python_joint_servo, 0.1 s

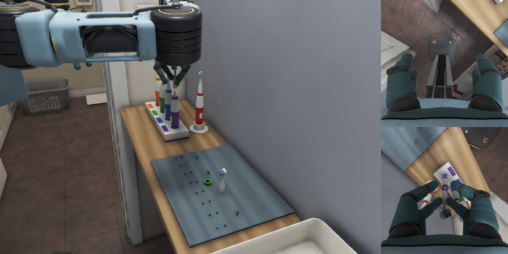R joints 90 58 -83 102 92 -97 -65, 478 -264 215, -1 0 -100, -32 95 0, 22, tips 19 -19 131, 19 19 131, -19 10 129, -19 -11 130. L joints 101 11 -79 115 -74 97 16, 283 -35 278, 0 0 -100, 0 -100 0, 112, tips 19 66 131, 19 -66 131, -19 -66 131, -19 66 131. Torso joints 768. Base. Camera -175 -763 494, 73 48 -48, 56 -83 2
right.servo_j([1.578, 1.010, -1.456, 1.779, 1.602, -1.693, -1.129])
right.gripper.move(0.022)
right.move_thumb(0.019, -0.019, 0.131)
right.move_index(0.019, 0.019, 0.131)
right.move_middle(-0.019, 0.010, 0.129)
right.move_ring(-0.019, -0.011, 0.130)
left.servo_j([1.768, 0.196, -1.379, 2.015, -1.296, 1.693, 0.283])
left.gripper.move(0.112)
left.move_thumb(0.019, 0.066, 0.131)
left.move_index(0.019, -0.066, 0.131)
left.move_middle(-0.019, -0.066, 0.131)
left.move_ring(-0.019, 0.066, 0.131)
torso.move(0.768)
base.move(0.000, 0.000, 0.000)

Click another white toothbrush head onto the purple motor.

right.servo_j([1.573, 0.999, -1.456, 1.776, 1.595, -1.680, -1.116])
right.move_middle(-0.019, -0.008, 0.120)
right.move_ring(-0.019, 0.008, 0.120)
left.servo_j([1.768, 0.195, -1.379, 2.014, -1.296, 1.693, 0.283])
